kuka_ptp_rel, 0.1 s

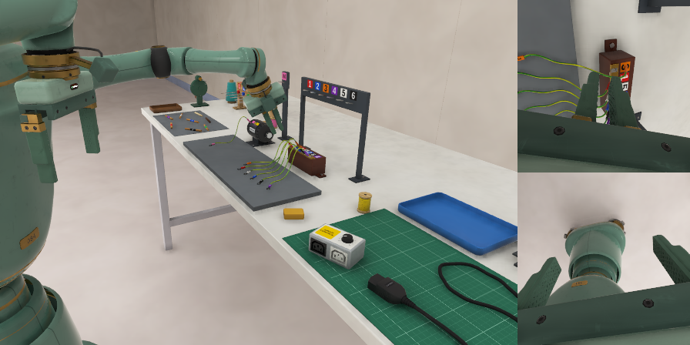R joints 130 41 -83 125 -103 121 -135, 386 -142 215, 0 0 -100, 0 -100 0, 110. L joints 111 56 -94 80 101 -94 -16, 657 444 103, 34 23 -91, 87 29 40, 14. Torso joints 198. Base. Camera 718 -647 416, -10 92 -38, 99 10 0

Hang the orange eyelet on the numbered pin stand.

L: PTP_REL {A1 0.55, A2 0.46, A3 -0.43, A4 0.20, A5 3.21, A6 -1.38, A7 11.88}
